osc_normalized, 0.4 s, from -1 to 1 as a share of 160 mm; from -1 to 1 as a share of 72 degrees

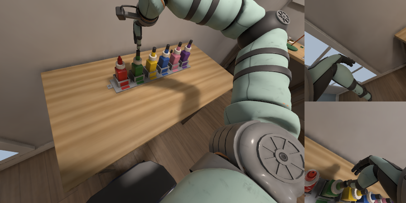R 582 -258 174, 0 1 -100, 94 -34 0, 24, tips 12 21 105, 18 58 105, 4 58 105. L 441 388 284, 0 0 -100, -95 -30 0, 81, tips 13 10 103, 18 -89 104, 3 -90 105. Base. Camera 217 -46 406, 38 -41 -83, -53 -83 17

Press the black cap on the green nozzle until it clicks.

[0.001, 0.006, -0.023, 0.000, 0.000, 0.000, 0.41, 0.000, 0.000, 0.000, 0.000, 0.000, 0.000, 0.000, 0.000, 0.000, 0.000, 0.000, 0.000, 0.000, 0.000, 0.000, -1.00, 0.000, 0.000, 0.000, 0.000, 0.000, 0.000, 0.000, 0.000, 0.000, 0.000, 0.000, 0.000]
